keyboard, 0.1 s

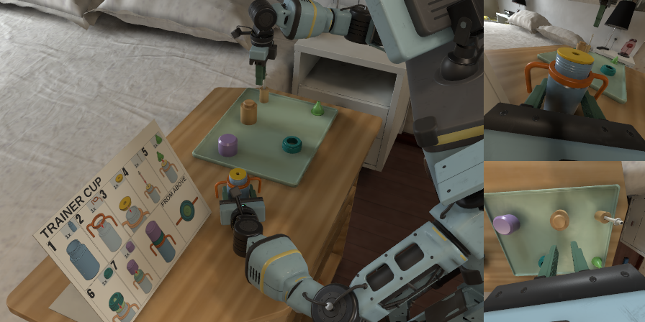R 61 825 1386, 0 100 0, 25 0 97, 26. L -7 948 1009, -12 18 98, 99 0 12, 59. Base. Camera 996, 0 64 77, 100 0 0

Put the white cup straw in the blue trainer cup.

R> d4 r1 w23 L> x10
